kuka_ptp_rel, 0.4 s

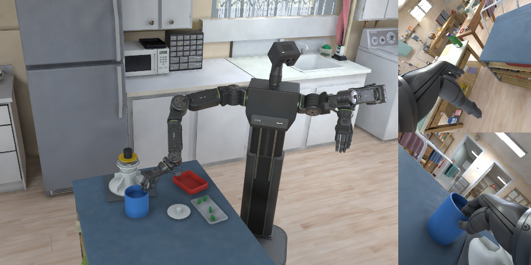R joints 84 61 -124 80 11 -51 120, 594 -521 102, 32 -27 -91, 66 -62 42, 6, tips 13 32 103, 20 51 105, 6 51 105, -8 35 47, -18 35 43. L joints 149 64 -129 110 93 -70 43, 502 299 438, 0 0 -100, -100 0 0, 81, tips 13 10 103, 18 -89 104, 3 -90 105, -11 -90 102, -24 -88 86. Torso joints 837. Base. Camera 2071 28 1202, -88 -18 -45, -23 97 4

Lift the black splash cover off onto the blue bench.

R: PTP_REL {A1 8.21, A2 8.88, A3 1.00, A4 6.26, A5 8.96, A6 1.95, A7 -14.27}
R: GRIP(56.5)
R: SET_thumb({thumb_x 0.0, thumb_y -24.6, thumb_z 1.0})
R: SET_index({index_x 0.1, index_y 23.2, index_z -0.3})
R: SET_middle({middle_x 0.0, middle_y 21.9, middle_z -1.2})
R: SET_ring({ring_x 0.2, ring_y -1.3, ring_z 3.8})
R: SET_little({little_x 0.2, little_y -0.4, little_z 5.3})
L: PTP_REL {A1 0.05, A2 0.01, A3 0.01, A4 0.06, A5 0.00, A6 -0.04, A7 0.05}
